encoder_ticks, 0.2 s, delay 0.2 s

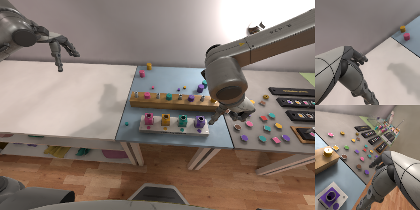R joints 111 58 -108 132 -90 95 -15, 411 -231 148, 0 0 -100, 25 -97 0, 73, tips 9 -10 133, 17 112 134, 7 47 81, -11 43 71. L joints 35 78 -14 118 68 -82 41, 608 441 235, 0 0 -100, -100 0 0, 104, tips 9 10 133, 25 -112 135, 6 -113 135, -11 -113 131. Torso joints 625. Base. Camera 131 7 538, 64 5 -77, 7 -100 0
3315,2702,819,3545,1025,3126,1879,73,9,-10,133,17,112,134,7,47,81,-11,43,71,2441,2938,1891,3392,2823,1111,2511,104,9,10,133,25,-112,135,6,-113,135,-11,-113,131,625,0,0,2048

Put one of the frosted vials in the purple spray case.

3309,2700,820,3526,983,3115,1807,61,10,-1,134,16,101,136,7,47,81,-11,44,71,2441,2938,1891,3392,2823,1111,2511,104,9,10,133,25,-112,135,6,-113,135,-11,-113,131,625,0,0,2048
